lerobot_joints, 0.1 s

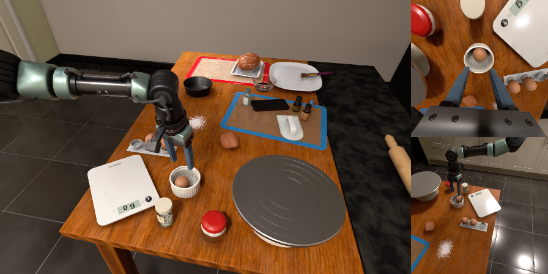R joints -18 52 65 54 -38 -80 -58, 603 -63 114, 14 7 -99, -46 89 0, 45. Torso joints 706. Camera 399 -504 606, 41 65 -64, 85 -53 0
{"j1.pos": -17.9, "j2.pos": 51.9, "j3.pos": 64.9, "j4.pos": 54.5, "j5.pos": -38.1, "j6.pos": -80.3, "j7.pos": -57.9, "grip.pos": 56, "t1.pos": 706.2}

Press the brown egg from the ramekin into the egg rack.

{"j1.pos": -18.5, "j2.pos": 52.2, "j3.pos": 65.0, "j4.pos": 56.0, "j5.pos": -38.3, "j6.pos": -81.5, "j7.pos": -58.3, "grip.pos": 56, "t1.pos": 679.5}
